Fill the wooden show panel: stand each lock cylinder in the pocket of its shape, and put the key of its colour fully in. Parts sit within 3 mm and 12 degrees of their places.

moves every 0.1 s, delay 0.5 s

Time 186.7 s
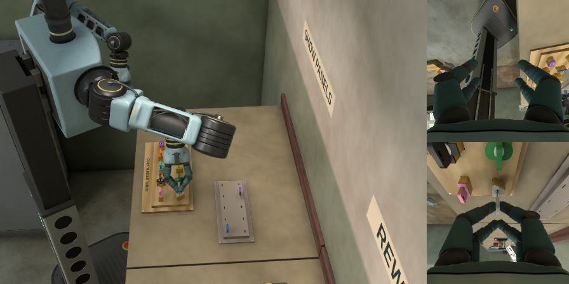C544 R472795507504589455600500509000t518492630i519507631m481504630r481495630e499710472 L413784600491590458597500477064t518540631i519460631m481460631r481540631e355706655

R499506499
R500506499
R500506499
R500507499
R499506499
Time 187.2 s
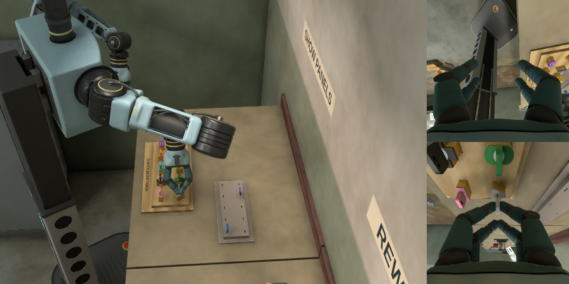C544 R472797507504589455600500509000t518492630i519507631m481504630r481495630e499711472 L413784600491590458597500477064t518540631i519460631m481460631r481540631e355706655

R499505499
hold
hold
hold
R500503498t501522487i500464473m500467474r500532475
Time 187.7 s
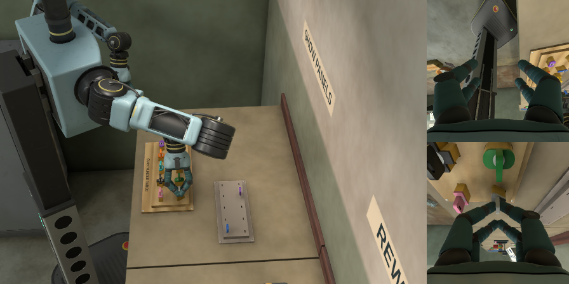C544 R472800507504589455600500509000t518492630i519507631m481504630r481495630e499712473 L413784600491590458597500477064t518540631i519460631m481460631r481540631e355706655

R500501498t500509496i500485492m500486492r500514493
Rt500499500i500501500m500501500r500499500
R499500499t500497500i500503500m500503500r500497500
R499495499t500496500i500505500m500504500r500495500
R501488497t500490501i500510500m500511500r500490500
R507479491t500490501i500510500
R516474483t500495501i500507500r500492501
R530479471i500503500
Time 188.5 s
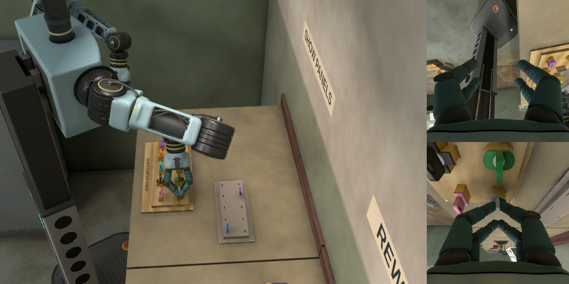C544 R472800508504589455600500509000t518491630i519508631m481506630r481494630e498712473 L413784600491590458597500477064t518540631i519460631m481460631r481540631e355706655

R543488460499501500500m500502500
R551495452499502500500
R554499449
R556500447499502499500
R554501448498502499500
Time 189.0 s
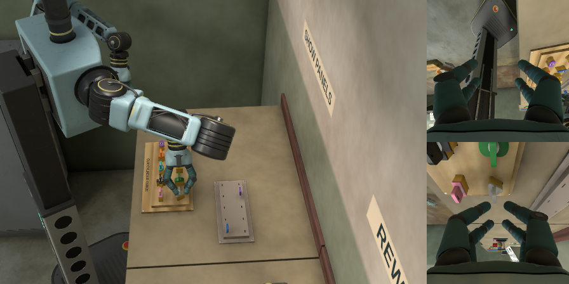C544 R474794505504589455600500509022t518481631i519518631m481516631r481484631e498709468 L413784600491590458597500477064t518540631i519460631m481460631r481540631e355706655

R547506455
R537511464
R523513478499500499500
R512511489
R504507496
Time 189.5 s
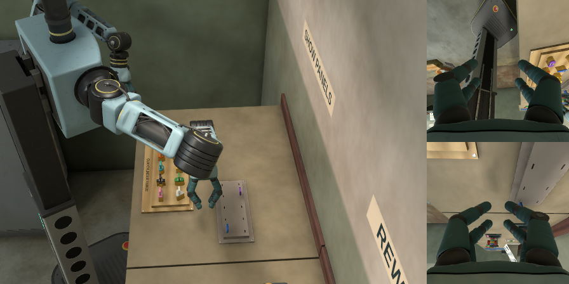C544 R495792486502589455600501507021t518482631i519519631m481518631r481482631e488701447 L413784600491590458597500477064t518540631i519460631m481460631r481540631e355706655

hold
hold
hold
hold
hold
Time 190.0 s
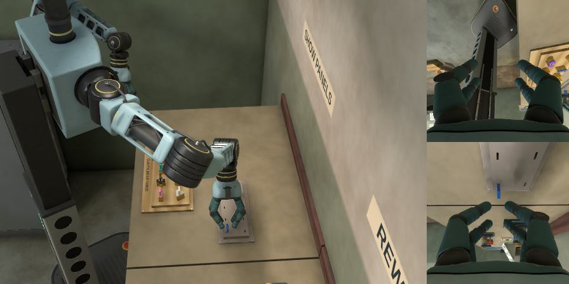C544 R509795472502588453600500505021t518482631i519519631m481518631r481482631e484701442 L413784600491591459597500477064t518540631i519460631m481460631r481540631e355706655

hold
R498508500t500505500i500495500m500496500r500505500
R497517500
R497521500i500495500m500496500r500505500
R498518500t500505500i500495500m500496500r500505500
R498511500t500505500i500495500m500496500r500505500
Ri500495500m500496500r500505500
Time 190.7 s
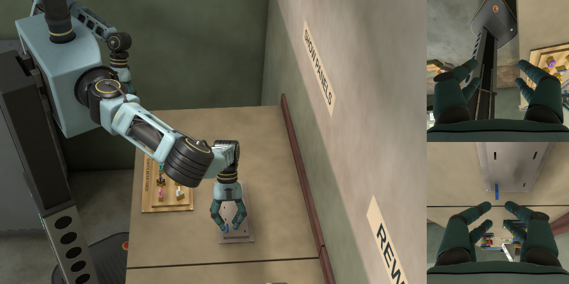C544 R510796472503588453600500505021t518482631i519519631m481518631r481482631e484701442 L413784600490590459597500477064t518540631i519460631m481460631r481540631e355706655

Rt500505500i500495500m500496500r500505500
R499500500t500505500i500495500m500496500r500505500
Rt501500500i500500499m500496500r500504500
Ri500500499m500496500
R499497500t500499499m500495500r500502500
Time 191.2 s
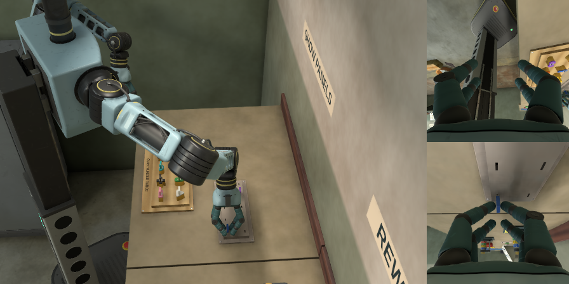C544 R509803472502588453600500505005t518490631i519512631m481512631r481489631e487703445 L413784600490590459597500477064t518540631i519460631m481460631r481540631e355706655

R499491501t500514494i500481491m500484491r500517490
R495480509t500525486i500465478m500469478r500533476
R488469521t500531479i500457466m500461465r500541463
R479467538t500529480
R472473553m500463467
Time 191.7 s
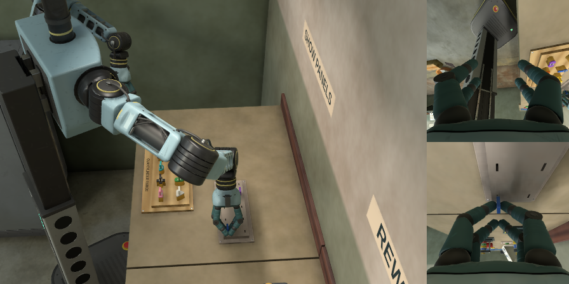C544 R509804472503588453600500505004t519491631i519511631m481508631r481494632e487703445 L413784600491590459597500477064t518540631i519460631m481460631r481540631e355706655

R466483564
R464491569i500458466
R463496570e529510563
R463499570e524513567
R462500570e518514570
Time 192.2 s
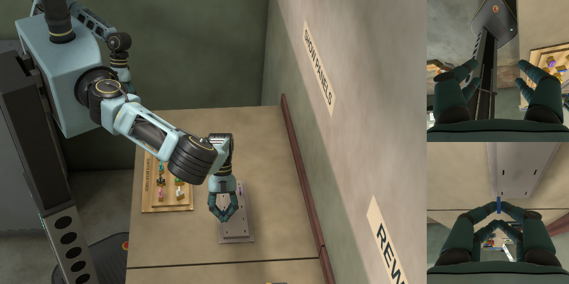C544 R505794481503589454600500505000t519494630i519509631m481505630r481496631e486702445 L413784599490591459597500477064t518540631i519460631m481460631r481540631e355706655

R462500570
R462500570
R462500570
R463500568
R465500564
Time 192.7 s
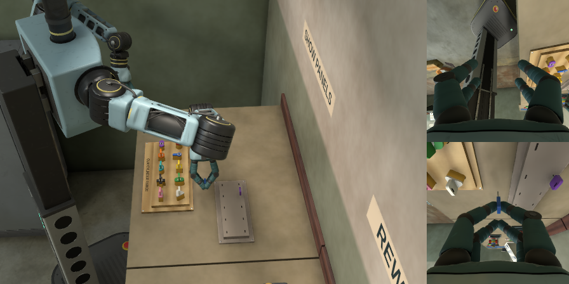C544 R491791510503588453600499505000t519494630i519509631m481505630r481496631e498705466 L413784600490590459597500477064t518540631i519460631m481460631r481540631e355706655

R471501552
R479502536
R488504519
R495506507
hold
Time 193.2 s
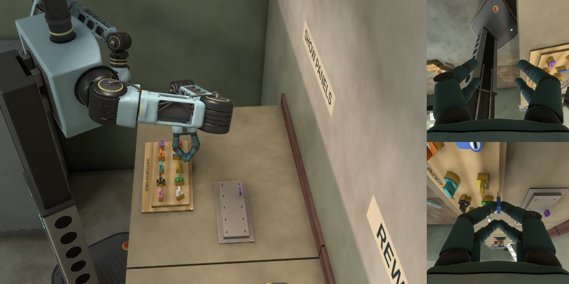C544 R476791540503588452600500505000t519494630i519509631m481505630r481496631e500713497 L413784600490590459597500477064t518540631i519460631m481460631r481540631e355706655

R500503499
hold
hold
hold
hold
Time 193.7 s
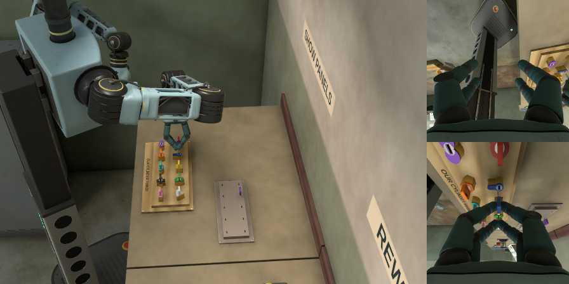C544 R469792552503588453600500505000t519494630i519509631m481505630r481496631e495716512 L413784600491590458597500477064t518540631i519460631m481460631r481540631e355706655

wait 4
R500500498
hold
hold
R500501498502500499500
R500503497504499497500
R500504497505498497500
R500505498
R500505498502499499500
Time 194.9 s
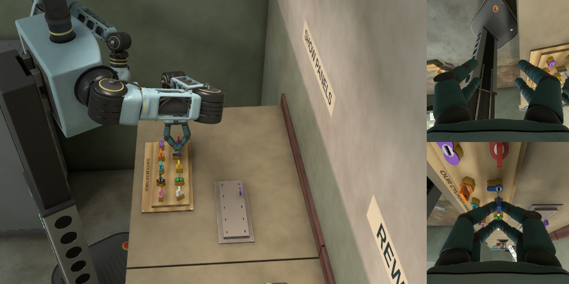C544 R469793552503588453600500505000t519494630i519509631m481505630r481496631e495717512 L413784600491590458597500477064t518540631i519460631m481460631r481540631e355706655

R500506499
R499506499
R499506499i501458465
R499506498
R500506498
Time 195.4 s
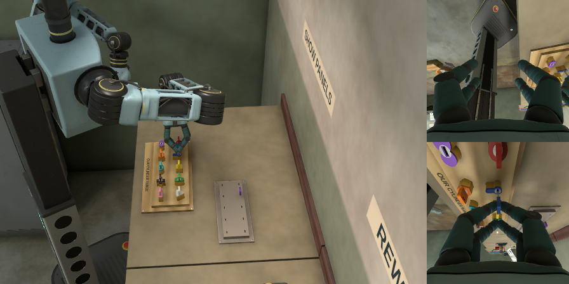C544 R469795552506590457600497507000t519494630i519509631m481505630r481496631e495717510 L413784600491590458597500477064t518540631i519460631m481460631r481540631e355706655

R500506498
R500506499
R499506499
R500506499
R500506499
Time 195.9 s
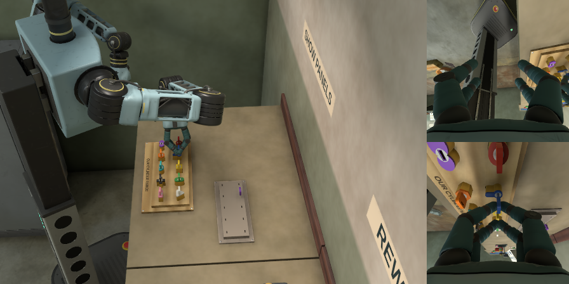C544 R469797552506590458600496507000t519494630i519509631m481505630r481496631e495718510 L413784600491590458597500477064t518540631i519460631m481460631r481540631e355706655

R500506498
R500506498
Rt500528481i501458465
Ri501458465
R500504498i501458465
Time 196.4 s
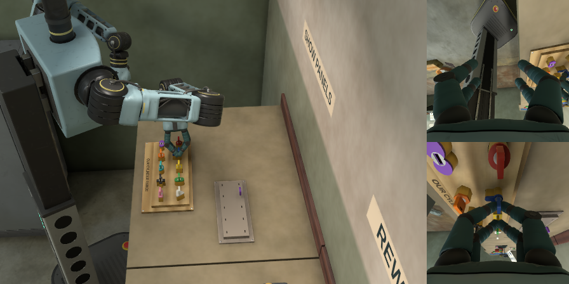C544 R469800552506590458600496507000t519494630i519509631m481505630r481496631e494719511 L413784600491590458597500477064t518540631i519460631m481460631r481540631e355706655

Ri501458465
Ri501458465
Rt500523486i501464474m500468476r500534474
R500503498t500509496i501484493m500486493r500515492
R500502498t500499500i500501500m500501500r500499500
R500501498t500497500i500503500m500503500r500497500
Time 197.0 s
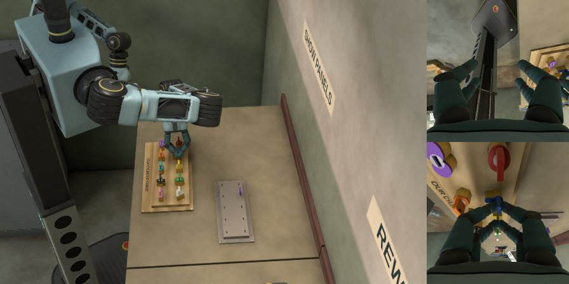C544 R469800552506591458600496507000t518494630i519509631m481505630r481496631e494719511 L413784600491590458597500477064t518540631i519460631m481460631r481540631e355706655

R500500498t500495500i500505500m500504500r500495500
R500494498t500489500i500510500m500509500r500489500
R500487497t501488501m500509501r500489500
R507479491t501492501i500505500m500508501
R518474484t500498500i500501500
R533479472499501501500t500501500m500503500
R547487461498501501500
R556495453
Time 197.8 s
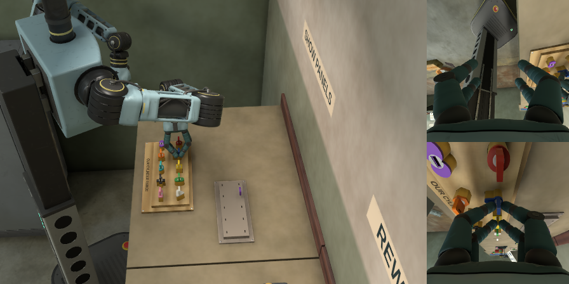C544 R469800552506590458600496507010t518488630i519514631m481510630r481490631e494719511 L413784600491590458597500477064t518540631i519460631m481460631r481540631e355706655

R559498450498501501500
R560499450498501501500
R559499450498501501500
R560499450498500501500
R559501451498500500500
